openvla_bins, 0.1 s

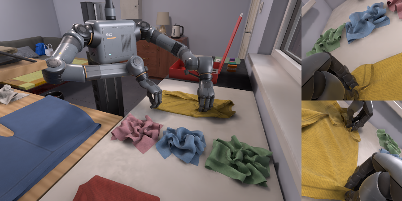R 16 18 848, -2 89 45, 84 25 -48, 0, tips 18 43 121, 24 58 125, 6 58 124, -13 52 121. L 250 38 814, -2 88 47, -1 -47 88, 0, tips 18 -45 121, 25 -59 125, 6 -56 124, -13 -51 121. Base. Camera 1199, 0 -88 -47

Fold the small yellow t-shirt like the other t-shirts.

128 123 127 124 127 129 0 128 128 128 128 128 128 128 128 128 128 128 128 129 124 127 128 129 129 0 128 128 128 128 129 127 128 128 128 128 128 128 128 128 128
